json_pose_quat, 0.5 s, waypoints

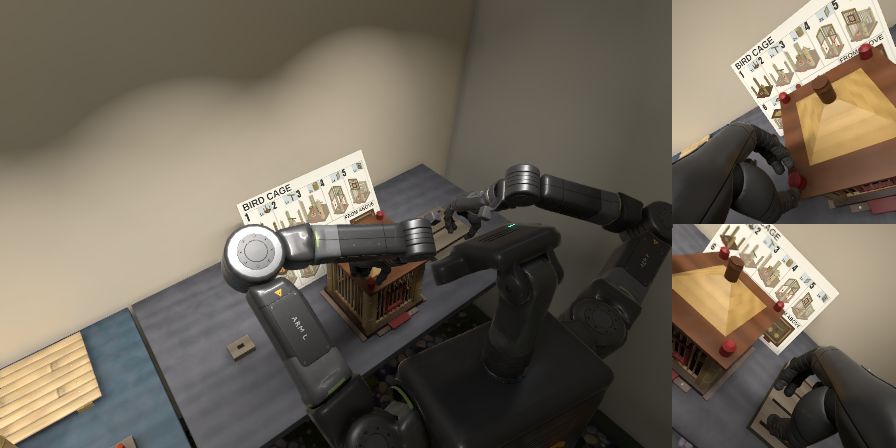R 411 -241 237, 0 0 -100, 94 34 0, 28, tips 15 25 125, 23 68 126, 6 68 125, -10 40 66, -22 39 59. L 380 27 234, 0 0 -100, -90 -43 0, 22, tips 15 -28 124, 24 -65 125, 6 -66 125, -9 -40 65, -21 -40 57. Base. Camera -189 357 1013, 67 -29 -68, -42 -91 -2
{"right": {"position": [0.411, -0.241, 0.237], "rotation": [0.001, 0.575, 0.818, -0.001], "gripper": 0.028, "thumb": [0.015, 0.025, 0.125], "index": [0.023, 0.068, 0.126], "middle": [0.006, 0.068, 0.125], "ring": [-0.010, 0.040, 0.066], "little": [-0.022, 0.039, 0.059]}, "left": {"position": [0.380, 0.027, 0.234], "rotation": [0.000, -0.845, 0.535, -0.001], "gripper": 0.022, "thumb": [0.015, -0.028, 0.124], "index": [0.024, -0.065, 0.125], "middle": [0.006, -0.066, 0.125], "ring": [-0.009, -0.040, 0.065], "little": [-0.021, -0.040, 0.057]}, "base": [0.000, 0.000, 0.000]}

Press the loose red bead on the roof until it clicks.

{"right": {"ring": [-0.009, 0.040, 0.065], "little": [-0.021, 0.039, 0.059]}, "left": {"position": [0.381, 0.026, 0.217], "rotation": [0.002, -0.842, 0.540, 0.001], "gripper": 0.024, "index": [0.023, -0.066, 0.125], "middle": [0.006, -0.066, 0.126], "ring": [-0.010, -0.040, 0.066], "little": [-0.021, -0.039, 0.060]}, "base": [-0.001, 0.000, 0.000]}
